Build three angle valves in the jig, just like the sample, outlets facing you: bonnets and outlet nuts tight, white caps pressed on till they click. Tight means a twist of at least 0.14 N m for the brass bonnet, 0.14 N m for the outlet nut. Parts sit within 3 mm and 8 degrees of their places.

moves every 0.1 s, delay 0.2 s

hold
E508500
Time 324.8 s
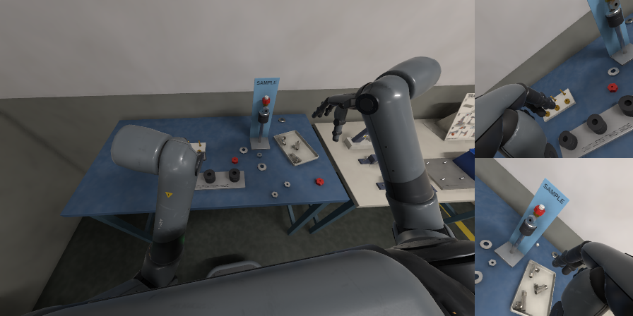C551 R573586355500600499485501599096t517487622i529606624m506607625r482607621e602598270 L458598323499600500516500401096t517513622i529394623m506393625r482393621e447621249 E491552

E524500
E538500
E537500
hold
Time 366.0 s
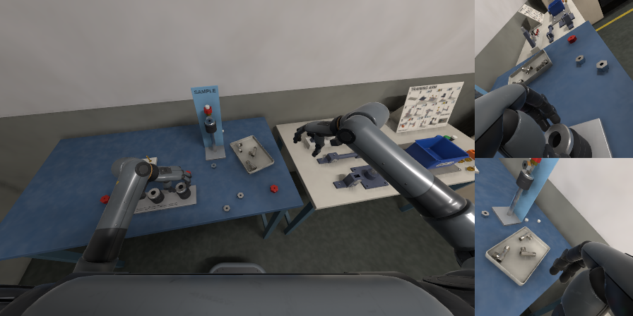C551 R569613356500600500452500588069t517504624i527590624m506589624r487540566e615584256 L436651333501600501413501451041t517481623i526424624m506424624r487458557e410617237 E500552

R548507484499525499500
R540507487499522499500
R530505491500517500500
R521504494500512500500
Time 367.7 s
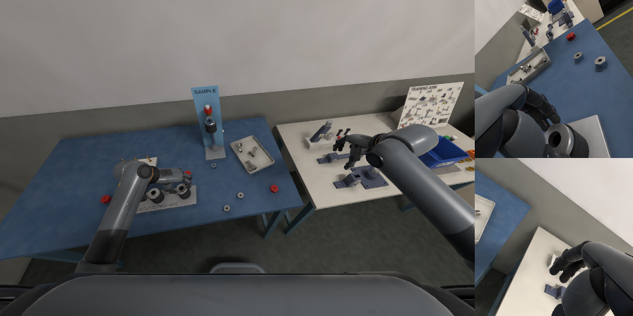C551 R600617346500600501502499600069t517504624i527590624m506589624r487540566e617584234 L436654333501600501413501451041t517481623i526424624m506424624r487458557e411617236 E500552

hold
Lt501491499i500505500m500505499r500499500
L500500500t500497500i500502500m500502500r500499500
Lt500501500i500499500m500499500r500501500
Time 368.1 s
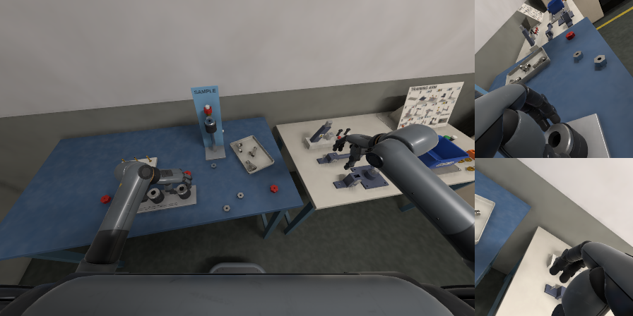C551 R599617346500600501502499600069t517504624i527590624m506589624r487540566e617584234 L436655333500600501413501451041t517481623i526424624m506424624r487458557e411617236 E500552

L500499500t500501500i500499500m500499500r500501500
L500494500t500502500i500498500m500498500
L500488500t500502500i500497500m500498500
L500484500t500506500i501494500m500494500r500500501
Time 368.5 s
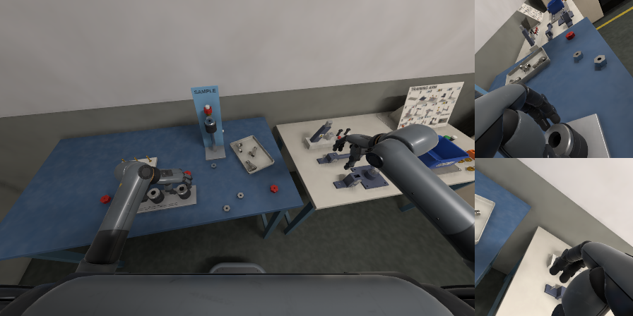C551 R599617346500600501502499600069t517504624i527590624m506589624r487540566e617584234 L436655333500600501413501451044t517483623i526423625m506423624r487458557e411617236 E500552

L500483500t500511500i501489500m500489500r500501505
L499489500t500511500
Lt500507500r500501506
Lr500501505
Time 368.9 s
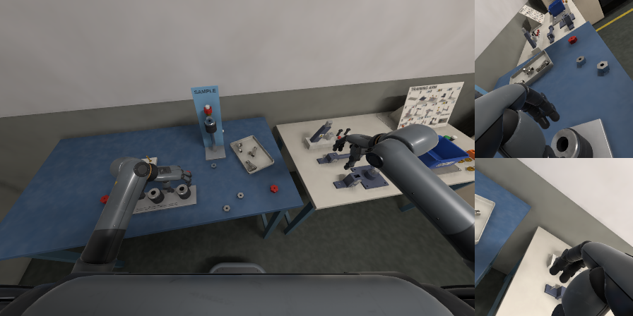C551 R599617346500600501502499600069t517504624i527590624m506589624r487540566e617584234 L436649333501600501413501451056t517489624i527417625m506417625r487459558e410616237 E500552

L500500500i500499500r500500504
Le504502499
Lt500502500i500497500m500505499r500500501
Lt500507500i501492500m500521491
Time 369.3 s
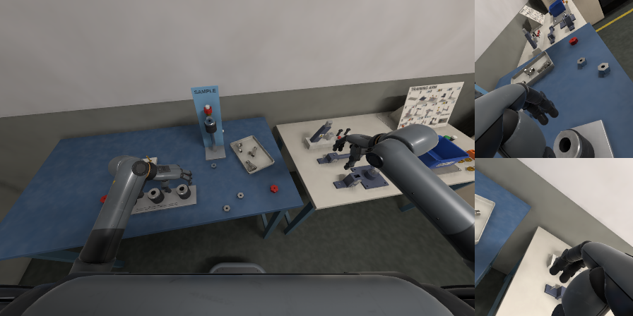C551 R599617346500600501502499600069t517504624i527590624m506589624r487540566e617584234 L436648333501600501413501451068t517496624i527411625m506411624r487460565e409616237 E500552

Lt500513499i501489500m500541470
Lt500514498i501488499m500538457
Lt501511499i501491499m500522462
hold
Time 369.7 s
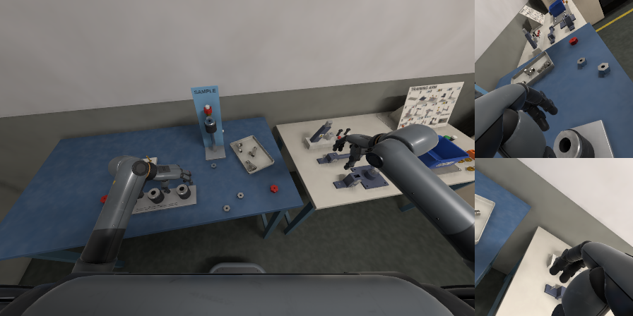C551 R599617346500600501502499600069t517504624i527590624m506589624r487540566e617584234 L436648333501600502413501451067t516502623i528403625m506434614r487460566e410617237 E500552

Lm500501492
hold
L501498501501500500500t500493502i500503501
L504490506503504500500t499488502i499508501
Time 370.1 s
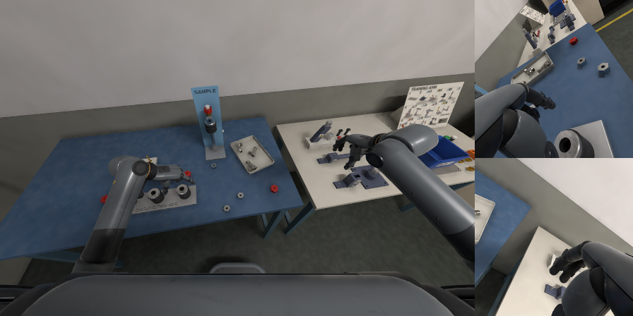C551 R599617346500600501502499600069t517504624i527590624m506589624r487540566e617584234 L436648333501600501413501451072t517513621i529394624m506456576r487460566e410617237 E500552

L509482513506509500500t500485502i499511501
L518479519510517500500t500489501i499513501
L528481521514524501500i499512500
L537492520518530503500i499512500
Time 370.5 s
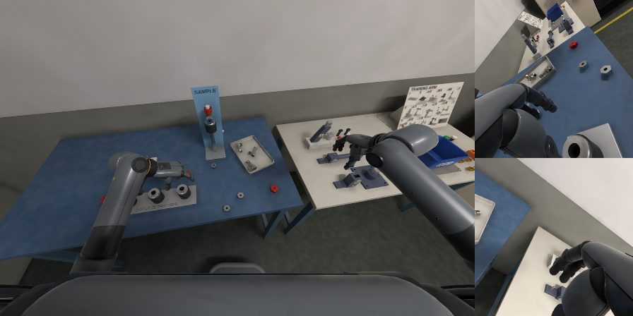C551 R600617346500600501502499600069t517504624i527590624m506589624r487540566e617584234 L438644336501600506410503457058t517504623i528403625m506456575r487460566e410616240 E500552

L545504517520534505500t499498498i499509500
L549511517520532507500t500493499i500504500e508499526
L551513520519527508500t500499500i500503500e513500528
L552513528516519506500t500495500i499508499m500500498r500500498e518500531
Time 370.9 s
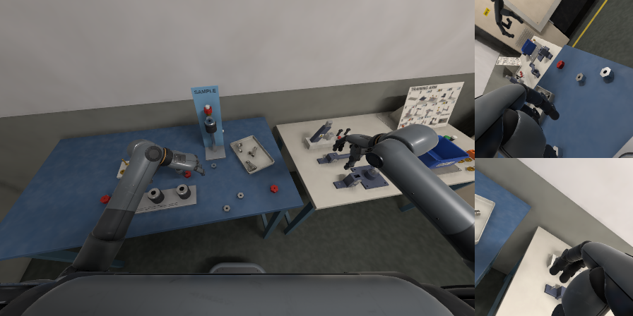C551 R599617346500600501502499600069t517504624i527590624m506589624r487540566e617584234 L454640345504595530400504501043t517496624i527417625m506456575r487460566e408615251 E500552

L552512535513510503500t500498500i500501500m500501500r500500501e525500533
L550509540510502500500t500498500i500498500r500500501e531499532
L547507543507496497500t500498499m500500501e534498531
L545506546505492494500t500498500e537495530
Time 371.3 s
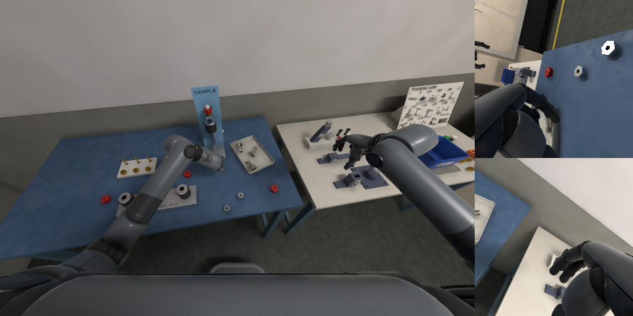C551 R599617346500600501502499600069t517504624i527590624m506589624r487540566e617584234 L477646358508586550405491530035t517491624i526423625m506456574r487460565e417615265 E500552

L545506547503489492500e533490532
L545506547502488490500e523481537
L542506547502487490500e518473540
L537505543502488491500e520470537
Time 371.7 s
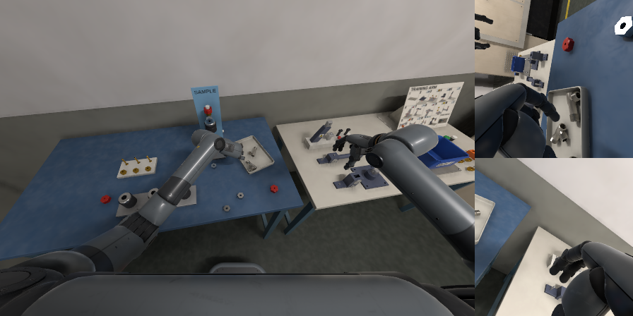C551 R599617346500600501502499600069t517504624i527590624m506589624r487540566e617584234 L497649378509582557402496521035t517489624i527419625m506456575r487460567e432611280 E500552

L531505536502490492500e524471531
L520509524501493494500e523480519
L510511512501496497500
R499500500 L503508504500498498500
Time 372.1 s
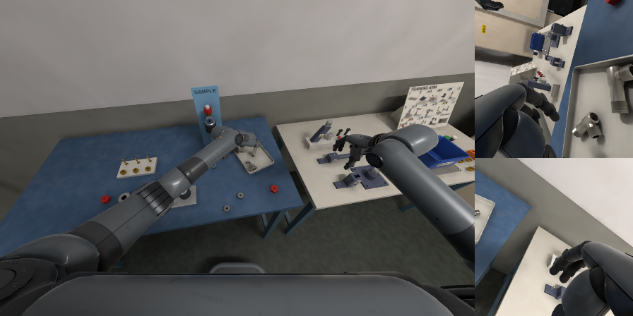C551 R600617346500600501502499600069t517504624i527590624m506589624r487540566e617584233 L514652397509579560400508505035t517488624i527419625m506456575r487460567e442599296 E500552

R499499499 L500503501
hold
hold
L501504496500503500500
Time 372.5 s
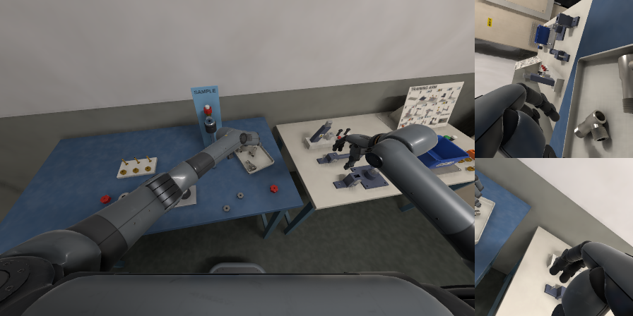C551 R599617346500600501502499600069t517504624i527590624m506589624r487540566e617584234 L517655400510579561401511502035t517488624i527419625m506456575r487460567e447596299 E500552

L501509492500506500500
L500514490500508500500
L500517489500508500500
L501518490500507500500
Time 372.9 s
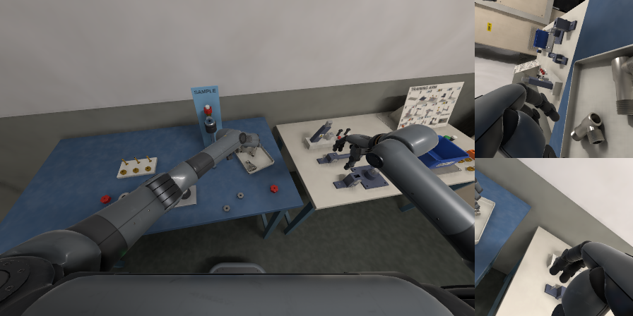C551 R599617346500600501502499600069t517504624i527590624m506589624r487540566e617584234 L517657399512579561401511506035t517488624i527419625m506456575r487460567e447596299 E500552

L501518493500506500500
L501514496500504500500
L501510498
L500506499
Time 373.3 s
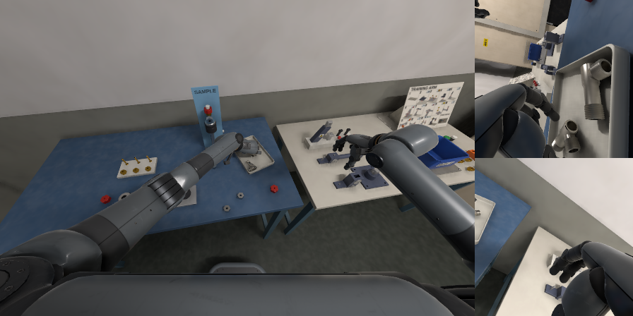C551 R599617346500600501502499600069t517504624i527590624m506589624r487540566e617584234 L518665395519578559402511517035t517488624i527419625m506456575r487460567e449595299 E500552

hold
hold
Lt500501500
hold
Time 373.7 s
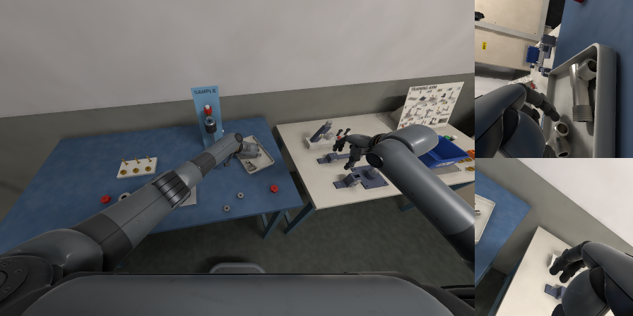C551 R599617346500600501502499600069t517504624i527590624m506589624r487540566e617584234 L518668394519578559402510518034t517488624i527419625m506456575r487460567e452594300 E500552

hold
L499501500
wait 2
L499501500t501496500i500506500
L499502500t501490500i499511500
Lt501489500i499512500
Lt501489500i499511500
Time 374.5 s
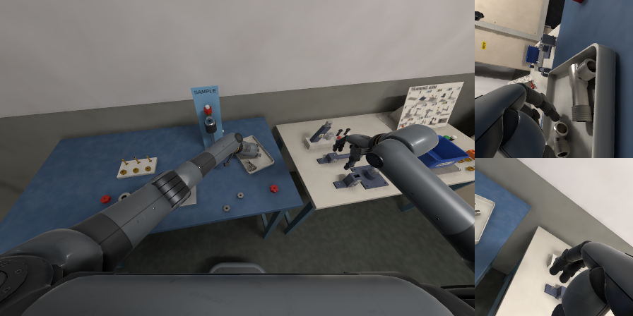C551 R599617346500600501502499600069t517504624i527590624m506589624r487540566e617584234 L518668394519579559402510518033t516488624i527420625m506456575r487460567e452594300 E500552

Lt501493500i500501500
Lt501492498i499511497m500500498r500500499
Lt502480494i498522492m500500497r500500497
Lt503472490i497532487
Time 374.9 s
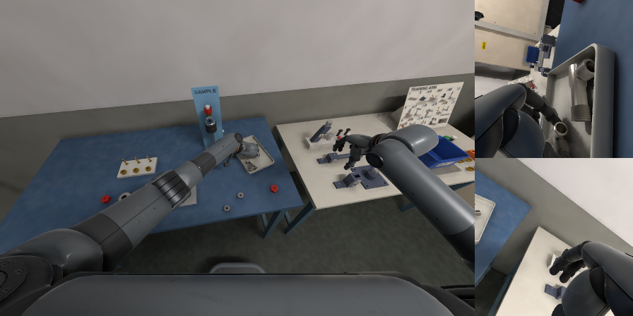C551 R599617346500600501502499600069t517504624i527590624m506589624r487540566e617584234 L518668394519579559402510518020t516479624i526429626m506456575r487460567e452594300 E500552

R500500501 Lt504473491i498530488m500500497r500500497
Lt505471491i497532487m500500497r500500497
R497500501 L498499501m500500497r500500497
R486502500499498500500 L498492501m500500497r500500497
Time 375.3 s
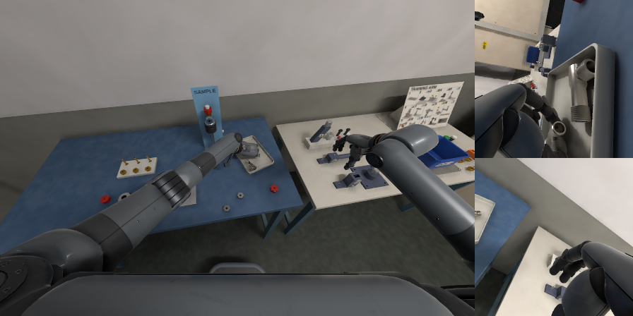C551 R599617346500600501502499600069t517504624i527590624m506589624r487540566e617584234 L518668394520579559402511518017t514476622i526431624m506456572r487460564e452594300 E500552

R474503499499496500500 L498482500500499499500t507474492i497529489m500500497r500500497
R462504498500494500500 L495472495498495495500t507481495i498521493m500500497
R452506496500493500500 L491464488495489489500t507488498i499515496m500500497r500499497
R444507495500492500500 L488457480493483484500t506484497i498517495m500500497
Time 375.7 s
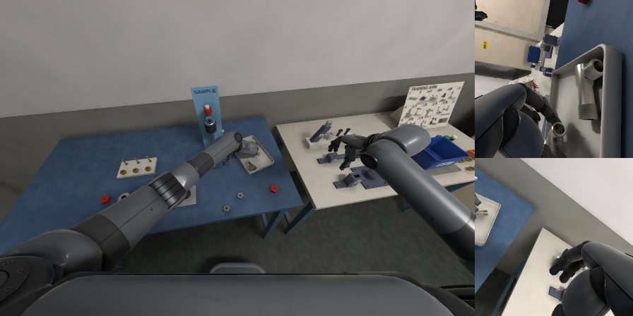C551 R594618346500600500499500600069t517504624i527590624m506589624r487540566e617585235 L517664394519579559402511517017t513477623i525432624m506456568r487460560e448596298 E500552

R440508496500491500500 L485452477491479480500t504481496i498520494m500500497
R438509496500490500500 L483450475489476478500t503475494i498524492m500499498r500499499
R438509496500490501500 L481451475488475478500t504471491i498527489
R439509496500491501500 L475457476487474478500t505468490i497529488r500498499e504526449
